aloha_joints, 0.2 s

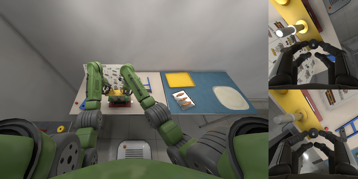R joints -29 3 75 24 45 -127 106, 508 39 1036, 0 0 -100, 85 -53 0, 28, tips 18 -21 146, 18 23 146, -18 8 142, -18 -8 142. L joints 6 -8 76 40 128 138 89, 527 243 1036, 0 0 -100, -84 55 0, 28, tips 19 22 147, 18 -21 146, -18 -12 145, -18 12 145. Torso joints 842. Base. Camera 105 1 1677, 56 0 -83, -1 -100 0
[0.101, -0.140, 1.319, 0.701, 2.229, 2.406, 1.548, 0.22, 0.019, 0.022, 0.147, 0.018, -0.021, 0.146, -0.018, -0.012, 0.145, -0.018, 0.012, 0.145, -0.506, 0.049, 1.317, 0.413, 0.791, -2.222, 1.853, 0.22, 0.018, -0.021, 0.146, 0.018, 0.023, 0.146, -0.018, 0.008, 0.142, -0.018, -0.008, 0.142, 0.842, 0.000, 0.000, 0.000]

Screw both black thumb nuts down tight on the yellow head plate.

[0.110, -0.156, 1.278, 0.801, 2.169, 2.489, 1.957, 0.25, 0.019, 0.024, 0.147, 0.018, -0.023, 0.146, -0.018, -0.015, 0.145, -0.018, 0.015, 0.145, -0.495, 0.095, 1.240, 0.472, 0.823, -2.272, 1.386, 0.24, 0.018, -0.023, 0.146, 0.018, 0.023, 0.146, -0.018, 0.010, 0.142, -0.018, -0.011, 0.142, 0.838, 0.000, 0.000, 0.000]
